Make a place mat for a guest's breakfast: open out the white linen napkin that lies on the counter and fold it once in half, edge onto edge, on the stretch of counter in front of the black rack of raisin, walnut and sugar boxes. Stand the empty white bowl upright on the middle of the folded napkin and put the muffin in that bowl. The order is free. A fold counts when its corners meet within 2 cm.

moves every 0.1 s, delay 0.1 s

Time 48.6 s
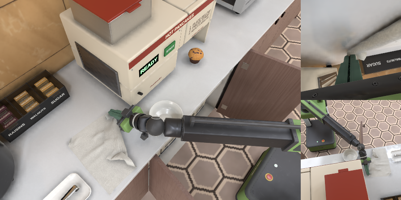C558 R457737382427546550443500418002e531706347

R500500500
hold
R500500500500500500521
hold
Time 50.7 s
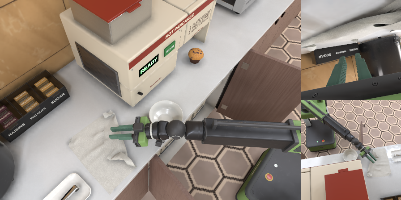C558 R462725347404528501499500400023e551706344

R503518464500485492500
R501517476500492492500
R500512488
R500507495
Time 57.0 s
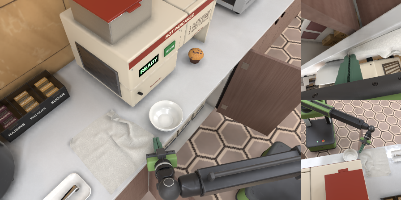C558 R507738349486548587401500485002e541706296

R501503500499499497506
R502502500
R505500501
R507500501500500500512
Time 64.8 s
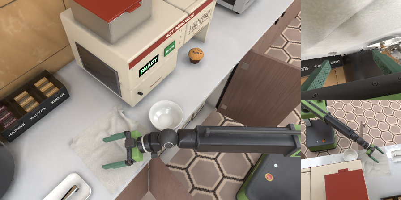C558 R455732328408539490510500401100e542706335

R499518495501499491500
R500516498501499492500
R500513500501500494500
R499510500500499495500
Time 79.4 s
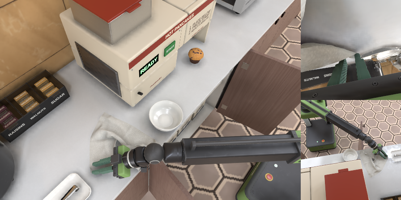C558 R446738318412547494507500400021e530706323

R515498506500495501500
R510499503500496500500
hold
hold
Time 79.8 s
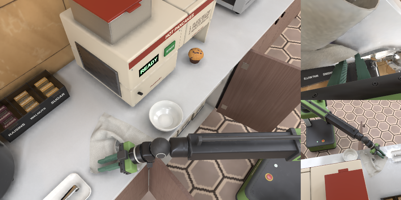C558 R451737320412546489513500401021e535706328

hold
hold
R495501498500499499500
R490502496500498499500
R490505496500498497500
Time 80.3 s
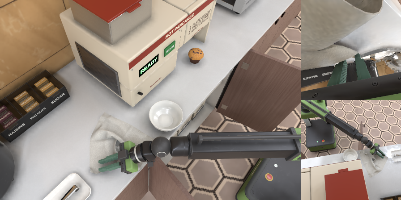C558 R452737320412546488514500401021e535706329

R494507497500499496500
R498506499
R500503500500500498479
hold
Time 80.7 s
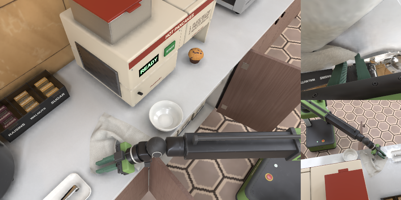C558 R449739319414549487515500401021e532706328

R500501500
hold
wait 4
R500500501500501500500
R500496504500501502500
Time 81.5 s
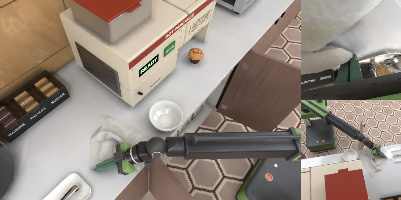C558 R449739319414549487515499401002e532706328

R500490507500502505500
R501483511499503508500
R502478515499505510500
R503475519499506512500
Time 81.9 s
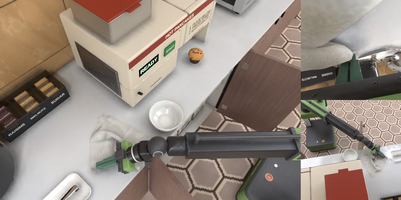C558 R449737321412545488513500401002e533706329

R503473523499507512500
R503471529499509513500
R503470534500511513500
R503470538500513513500
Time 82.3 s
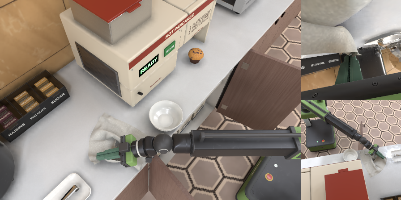C558 R450727330405531497503500400002e540706333

R504470540501514513500
R504474544501514511500
R504481546501515508500
R503495549500516502500
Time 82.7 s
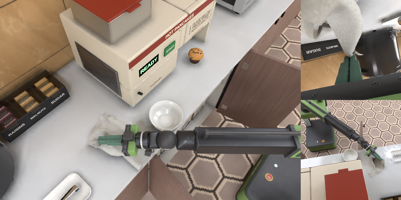C558 R452718344402517512488500401002e542706336

R503508549499516496500
R503519548498516492500
R502525544496515489500
R502528540496513488500
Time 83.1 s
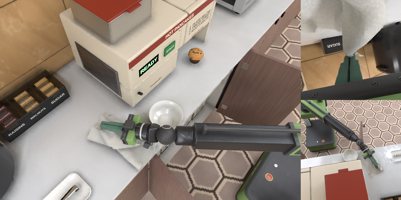C558 R452720359406520528472500404002e540706339

R502529535495511488500
R502527530495510489500
R501525525495508489500
R500522519496507491500
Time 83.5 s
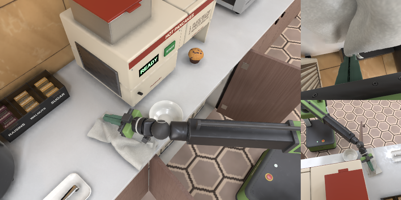C558 R453729371414534539459500409002e535706344

R500519515496505492500
R500516511497504493500
R501513509497503495500
hold
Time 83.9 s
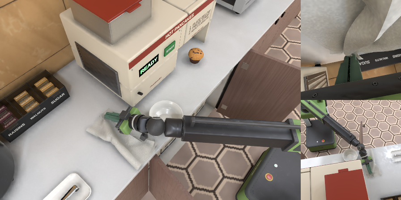C558 R453736378421545543452500412002e530706347

R501504503499501498500
hold
hold
hold
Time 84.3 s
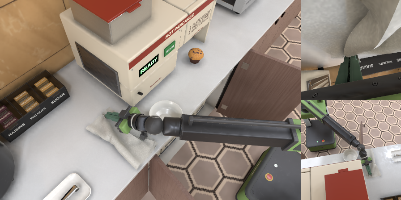C558 R453738379423547543451500413002e530706348

R502500503500503500500
R504500506500505500500
R506500507500507500500
R506500507500507500500
R504500505
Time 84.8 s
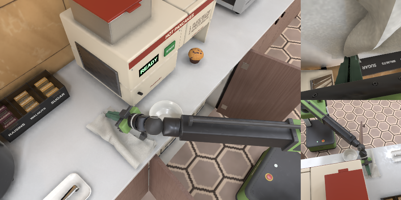C558 R455738381426547547446500416002e529706347

hold
hold
hold
R500500500500500500519
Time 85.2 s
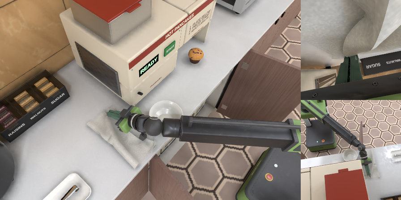C558 R455738381427547550444500417002e529706346

hold
hold
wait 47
R500499500
R501493499502500503500
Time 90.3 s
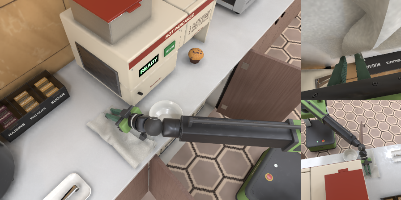C558 R456738381427547550444500417021e529706346

R503485498504500506500
R508476494506501509500
R515472489507501511500
R526473479507503510500
